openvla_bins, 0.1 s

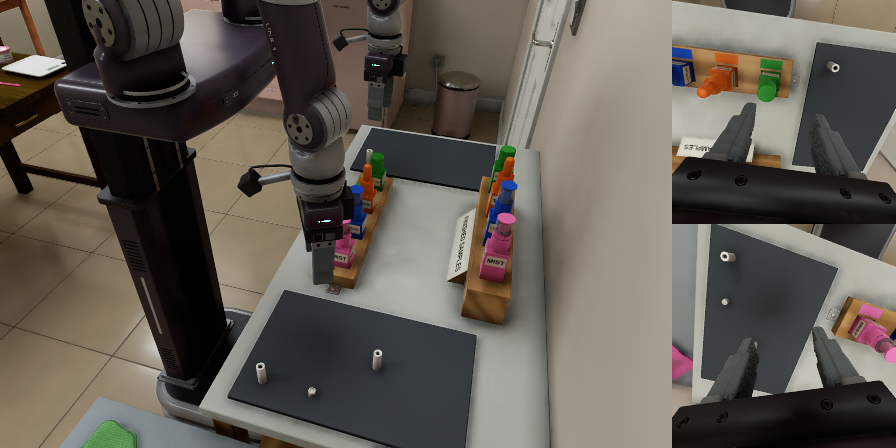R -25 51 704, -1 78 62, -19 -61 77, 60. L 93 -247 1026, 0 78 63, 36 -58 73, 60. Base. Camera 646, 1 -78 -62

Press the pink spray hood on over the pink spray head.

done
